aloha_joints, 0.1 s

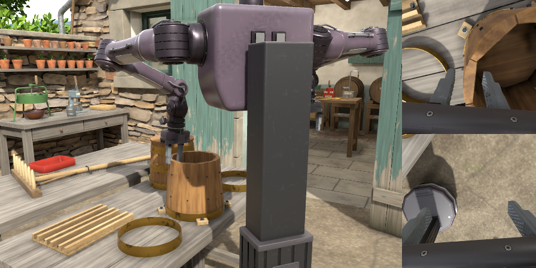R joints 117 82 -130 101 -76 2 -69, 404 -457 322, 0 1 -100, -5 -100 -1, 110. L joints 87 32 -114 103 -69 -12 -1, 424 144 232, 3 9 -100, 32 -95 -7, 39. Torso joints 918. Base. Camera -846 451 594, 93 -31 -19, -32 -95 -1
[1.517, 0.556, -1.995, 1.797, -1.208, -0.201, -0.016, 0.35, 2.044, 1.424, -2.267, 1.757, -1.332, 0.029, -1.207, 1.00, 0.918, 0.000, 0.000, 0.000]

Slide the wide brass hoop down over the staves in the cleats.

[1.517, 0.556, -1.995, 1.798, -1.209, -0.202, -0.015, 0.37, 2.044, 1.424, -2.267, 1.757, -1.332, 0.029, -1.207, 1.00, 0.918, 0.000, 0.000, 0.000]
